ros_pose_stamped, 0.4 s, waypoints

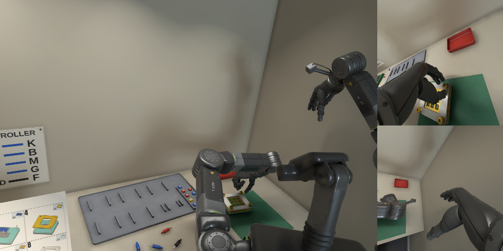R 545 -86 1293, 0 0 -100, 100 -1 0, 96, tips 15 -12 123, 21 106 124, 4 106 125, -13 107 122, -28 104 102. L 613 101 866, 0 0 -100, -52 -85 0, 22, tips 14 -29 124, 24 -65 125, 6 -65 125, -10 -40 66, -22 -39 59. Base. Camera -459 280 1599, 92 8 -39, 14 -99 10
right_pose: {position: {x: 0.5450, y: -0.0864, z: 1.2934}, orientation: {x: 0.709, y: 0.705, z: 0.001, w: 0.001}}
right_gripper: {position: 0.0960}
right_thumb: {thumb_x: 0.0149, thumb_y: -0.0120, thumb_z: 0.1231}
right_index: {index_x: 0.0211, index_y: 0.1056, index_z: 0.1242}
right_middle: {middle_x: 0.0039, middle_y: 0.1063, middle_z: 0.1253}
right_ring: {ring_x: -0.0125, ring_y: 0.1067, ring_z: 0.1216}
right_little: {little_x: -0.0281, little_y: 0.1044, little_z: 0.1022}
left_pose: {position: {x: 0.6133, y: 0.1012, z: 0.8655}, orientation: {x: -0.963, y: 0.271, z: -0.001, w: 0.000}}
left_gripper: {position: 0.0215}
left_thumb: {thumb_x: 0.0144, thumb_y: -0.0286, thumb_z: 0.1240}
left_index: {index_x: 0.0242, index_y: -0.0655, index_z: 0.1255}
left_middle: {middle_x: 0.0065, middle_y: -0.0647, middle_z: 0.1249}
left_ring: {ring_x: -0.0098, ring_y: -0.0399, ring_z: 0.0657}
left_little: {little_x: -0.0216, little_y: -0.0394, little_z: 0.0591}
base: {forward: 0.0000, left: 0.0000, turn_left: 0.000}

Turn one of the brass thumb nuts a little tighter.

right_pose: {position: {x: 0.5450, y: -0.0863, z: 1.2934}, orientation: {x: 0.709, y: 0.705, z: 0.001, w: 0.001}}
left_pose: {position: {x: 0.6141, y: 0.1026, z: 0.8487}, orientation: {x: -0.963, y: 0.271, z: -0.003, w: 0.009}}
left_gripper: {position: 0.0213}
left_thumb: {thumb_x: 0.0146, thumb_y: -0.0287, thumb_z: 0.1241}
left_index: {index_x: 0.0242, index_y: -0.0654, index_z: 0.1255}
left_middle: {middle_x: 0.0060, middle_y: -0.0641, middle_z: 0.1247}
left_ring: {ring_x: -0.0099, ring_y: -0.0399, ring_z: 0.0657}
left_little: {little_x: -0.0213, little_y: -0.0394, little_z: 0.0589}
base: {forward: 0.0001, left: 0.0000, turn_left: 0.000}
